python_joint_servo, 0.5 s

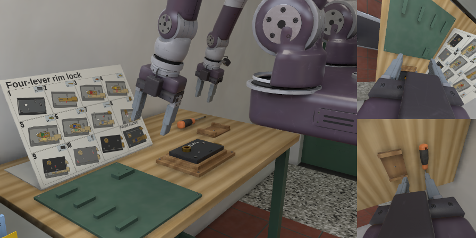R joints 14 54 4 91 3 15 -109, 552 -312 126, 25 -5 -97, 97 5 25, 44. L joints 8 -13 59 116 -16 1 110, 345 228 192, 29 4 -96, 94 19 29, 70. Torso joints 838. Base. Camera -158 789 424, 58 -76 -29, -79 -61 1
right.servo_j([0.251, 0.945, 0.078, 1.595, 0.050, 0.260, -1.910])
right.gripper.move(0.044)
left.servo_j([0.136, -0.223, 1.036, 2.017, -0.284, 0.011, 1.913])
left.gripper.move(0.070)
torso.move(0.838)
base.move(0.000, 0.000, 0.000)

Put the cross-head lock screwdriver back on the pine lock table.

finish()
